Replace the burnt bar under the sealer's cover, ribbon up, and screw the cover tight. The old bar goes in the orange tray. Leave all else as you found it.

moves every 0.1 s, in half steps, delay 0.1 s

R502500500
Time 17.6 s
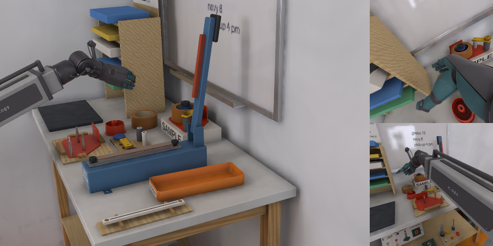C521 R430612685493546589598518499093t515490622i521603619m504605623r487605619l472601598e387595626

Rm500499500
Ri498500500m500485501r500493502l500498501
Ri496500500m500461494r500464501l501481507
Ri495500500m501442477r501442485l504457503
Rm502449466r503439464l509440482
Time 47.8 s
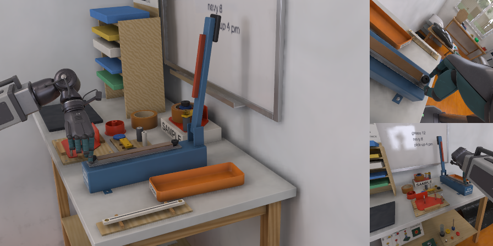C521 R423639562500600500541500409011t514527622i515569623m506536587r491532578l482532570e386597579

hold
R502500502
hold
Rt500501500i500496500
Rt500505500i501493499
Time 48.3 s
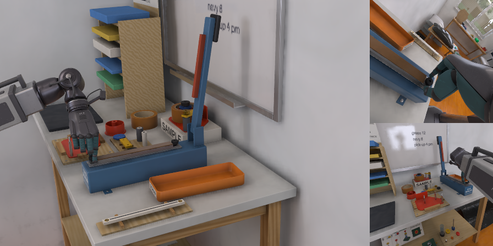C521 R424639562500600500541500409011t515526622i515568623m506536587r491532578l482532570e387597580

hold
Rt500504500i500501500
Rt500504500i500503500
Rt500504500i500503500
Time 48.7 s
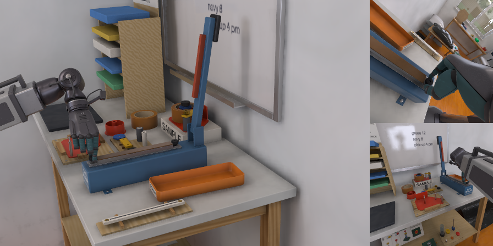C521 R424639563500600500541500409005t515532622i515567623m506536587r491532578l482532570e387597580

Rt500501500i500503500
Rt500503499i500498500m500500499r500500499
Rt501507497i501492499m500498496r500499496l501500498
Rt501511496i501488498l502499496
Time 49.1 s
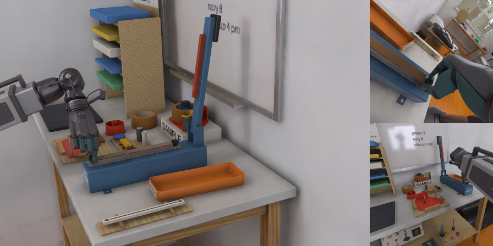C521 R424639563500600500541500409003t515533621i516566622m506536585r491531576l482532569e387597580

Ri501491498m500498496r500499496
Ri501491498m501498496r500499496l502500496
Rm501498496r500499496l502500496
Rt501511496m500499496r500499496l501499496
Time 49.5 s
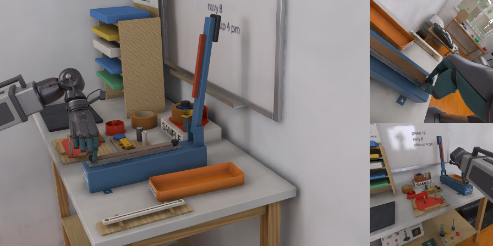C521 R424639563500600500541500409001t515533621i515565622m507534581r492530573l483531564e387597580

Rm500499496r500499496l501499496
Rm500499496r500499496l500499496
Rm500499496r500499496
R500500500500498500500m500499496r500499496l500500498
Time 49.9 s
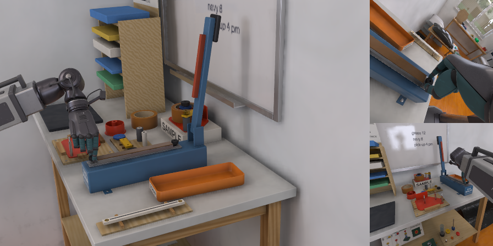C521 R424639563500600500541500409000t515533621i515565622m507532576r492529569l483530559e387597580

R500500500498490500500m500499496r500500496
R502498500498482500500
R502494502m500500497r500500497l500501499
R500490500
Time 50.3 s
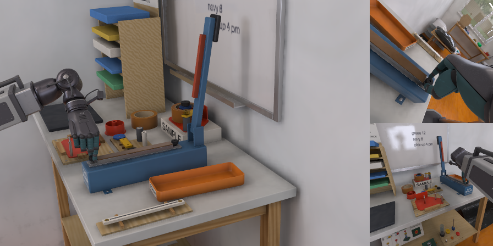C521 R424639563500600500548500412000t516533621i515565622m507532572r492529566l483530557e385597579

R500500500
Rm500501498r500501498
R502502502
hold
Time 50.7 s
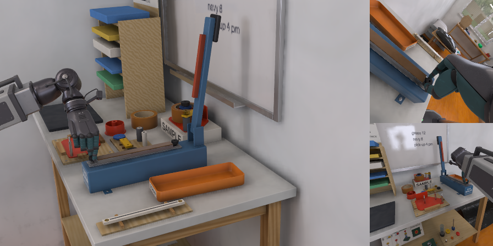C521 R424639563500600500548500412001t516533621i515565622m507533570r492529564l483531556e385597579

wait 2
R502502500500498500500t499510497l501500501
R502502500500490500500
R502500500500484500500
R500496500500486500500
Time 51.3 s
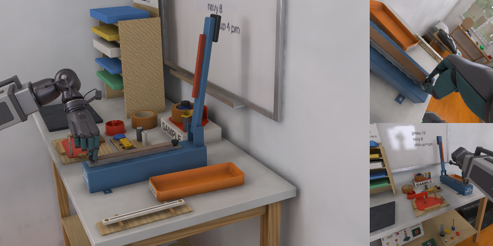C521 R424639562500600500554500416001t516533622i515565622m507533570r492529564l483531556e384597578

R500492500
R500490500
R502490500
Rt500504499i500498500m500500501
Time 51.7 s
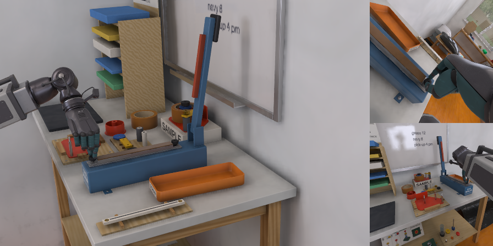C521 R424637562500600500556500417000t515538620i517557621m507533570r492529564l483531556e383595577

Rt501503499i500501501l501500502
Rt501504498i500499500
Rt502506497
Rt501506498l500500501
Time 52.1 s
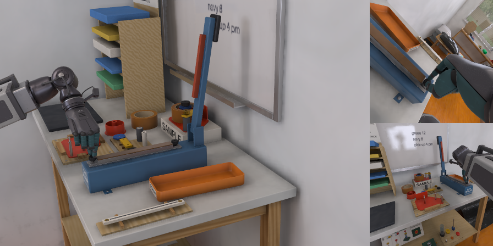C521 R424637562500600500556500417000t515538620i517556621m507533570r492529564l483531557e383595577

Rm500500499
Rt501505498
Rl501500500
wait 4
Rt501504498m500500501r499500499l500500501
Rt501498500i500505501m500500503r499500504l500501504
Rt500491502i498510502m500502508r499501510l500501510
Rt500488502i498512502m500502509r500501507l500500508
Ri499508501r500501504l500500506
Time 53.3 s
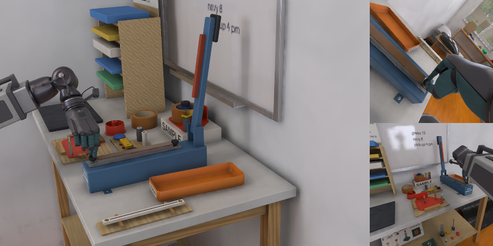C521 R424637562500600500556500417000t515534621i516563622m507534575r491530571l483531563e383595577

Rm499501504r500501503
Rm499501503l500501502
Rm500501503r500501503l500501502
Rm500501503r500501503l500501502
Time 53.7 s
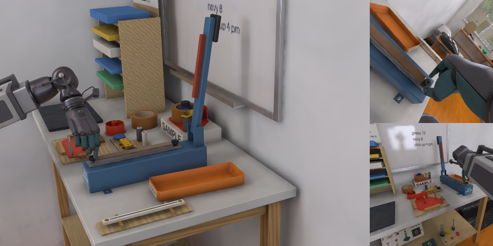C521 R424637562500600500556500417012t515526622i515569623m507536583r492531577l482532567e383595577

Rm500501503l500501502
Rl500500503
Rm500500502l500500503
hold
R500502502500504500500m500500502
R500506502500512500500
R500510502500520500500
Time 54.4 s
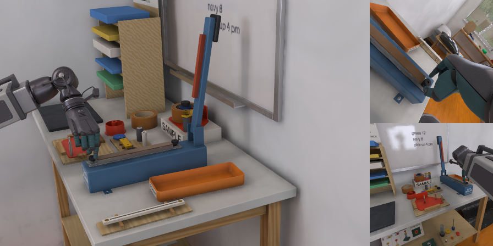C521 R424638562500600500553500415012t515526622i515569623m506536587r492532578l482532570e384596578

R500512502500524502500
R494508499500520502500
R481502492500510500500
R473500497
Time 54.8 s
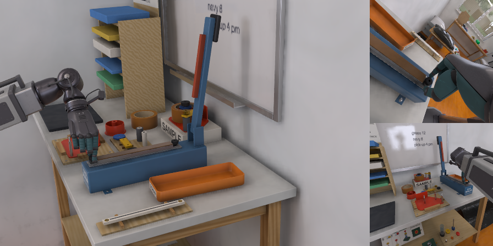C521 R423639562500600500541500409012t515526622i515569623m506536587r492532578l482532570e385597579

R476500517
R496500533
R528500533
R550500512
